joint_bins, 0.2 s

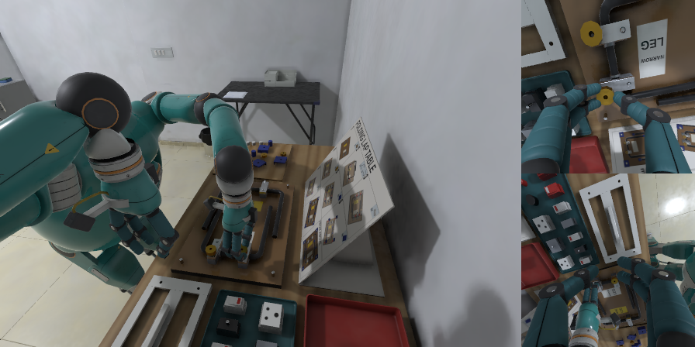R joints 117 100 -52 111 117 -113 -118, 406 -345 238, 0 0 -100, -97 25 0, 26, tips 0 -22 145, 12 21 147, -12 20 147. L joints 138 5 -90 44 -67 87 143, 507 -193 78, 0 0 -100, 25 97 0, 15, tips 0 15 145, 12 -18 147, -12 -17 146. Torso joints 349. Base. Camera 647 -591 563, -18 82 -55, 98 19 -4

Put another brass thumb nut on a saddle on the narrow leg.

128 128 128 128 128 128 128 52 128 128 128 128 128 128 128 128 128 126 128 127 130 127 126 129 1 128 128 128 128 128 128 128 128 128 128 128 128 128
